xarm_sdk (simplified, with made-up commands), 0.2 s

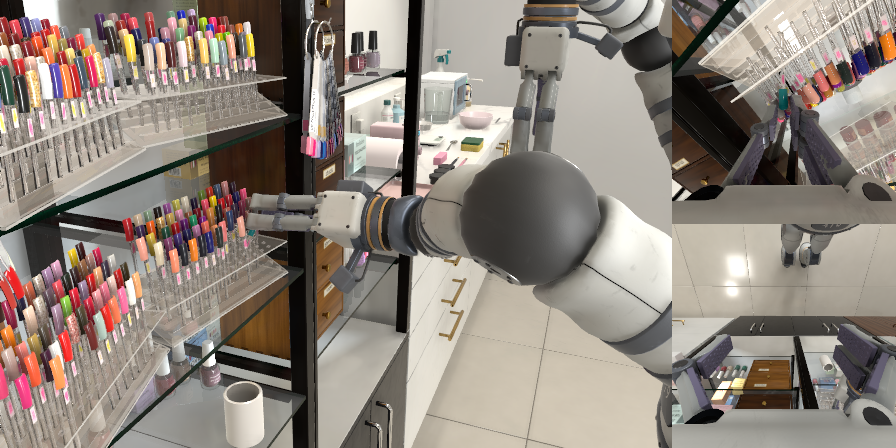R 269 -114 1190, 0 0 -100, 0 100 0, 120. L 574 53 1107, 99 -9 -10, 13 83 55, 16. Camera 210 710 1368, 36 -87 -34, -93 -38 0
right.set_servo_cartesian([268.7, -114.0, 1190.2, -180.0, 0.0, 180.0])
right.set_gripper_position(850)
left.set_servo_cartesian([574.1, 52.8, 1106.9, 100.2, 56.1, 93.3])
left.set_gripper_position(111)

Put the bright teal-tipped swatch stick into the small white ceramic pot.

right.set_servo_cartesian([268.8, -113.9, 1190.2, -180.0, 0.0, 180.0])
left.set_servo_cartesian([573.8, 52.8, 1106.6, 100.3, 56.0, 93.3])
left.set_gripper_position(55)
